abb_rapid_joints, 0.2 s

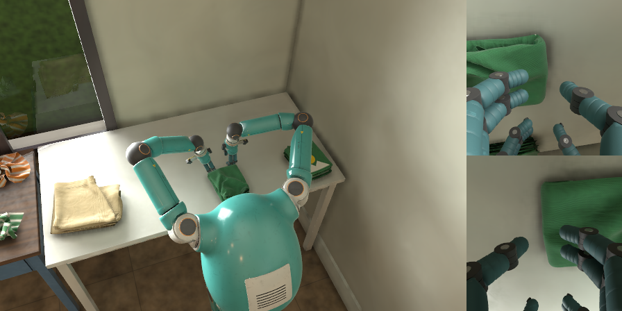R joints 125 63 -91 114 -86 74 77, 494 -110 122, 20 3 -98, -98 -2 -20, 32, tips 0 -25 145, 12 24 147, -12 25 147. L joints 143 51 -114 110 -73 40 79, 488 -10 122, 18 -32 -93, 98 2 18, 32, tips 0 25 146, 12 -24 147, -12 -24 147. Torso joints 401. Base. Camera -667 386 1608, 59 -27 -76, -37 -93 4
T_ROB_R: MoveAbsJ [125.2,62.9,-91.3,114.1,-86.5,73.7,76.6], vmax, fine, tool0;
T_ROB_R: g_MoveTo 32.0;
T_ROB_R: Set_thumb [0.0,-25.0,145.4];
T_ROB_R: Set_index [11.5,23.6,146.6];
T_ROB_R: Set_middle [-11.5,24.6,146.7];
T_ROB_L: MoveAbsJ [142.6,50.6,-113.5,110.1,-72.5,40.4,79.1], vmax, fine, tool0;
T_ROB_L: g_MoveTo 32.0;
T_ROB_L: Set_thumb [0.0,24.9,145.6];
T_ROB_L: Set_index [11.5,-24.2,146.6];
T_ROB_L: Set_middle [-11.5,-24.3,146.6];
Set_torso [401.2];
Set_base [0.0,0.0,0.0];

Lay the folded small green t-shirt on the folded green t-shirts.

T_ROB_R: MoveAbsJ [124.9,61.5,-91.3,111.0,-83.6,75.4,74.0], vmax, fine, tool0;
T_ROB_R: g_MoveTo 31.8;
T_ROB_R: Set_thumb [0.0,-25.0,145.5];
T_ROB_R: Set_index [11.5,23.5,146.7];
T_ROB_R: Set_middle [-11.5,24.3,146.6];
T_ROB_L: MoveAbsJ [140.7,50.2,-111.9,107.9,-69.2,41.8,76.1], vmax, fine, tool0;
T_ROB_L: g_MoveTo 32.2;
T_ROB_L: Set_index [11.5,-24.1,146.6];
T_ROB_L: Set_middle [-11.5,-23.9,146.5];
Set_base [0.2,0.1,0.0];
